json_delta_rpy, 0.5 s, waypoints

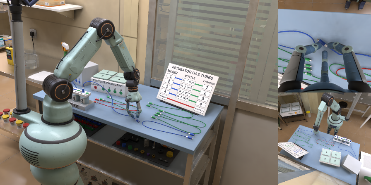R 380 -237 42, -11 -23 -97, 42 87 -26, 20, tips 0 -18 147, 15 9 147, -15 9 147. Base. Camera -963 -968 897, 80 43 -42, 49 -87 5

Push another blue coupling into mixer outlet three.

{"arm": {"position": {"x": -1.4, "y": -10.9, "z": -18.6}, "rotation": {"roll": 0.1, "pitch": 0.0, "yaw": -2.4}, "thumb": {"thumb_x": 0.0, "thumb_y": 0.1, "thumb_z": 0.0}, "index": {"index_x": -0.2, "index_y": 0.0, "index_z": -0.1}, "middle": {"middle_x": 0.0, "middle_y": 0.1, "middle_z": -0.1}}, "base": {"forward": 0.0, "left": 0.1, "turn_left": 0.0}}
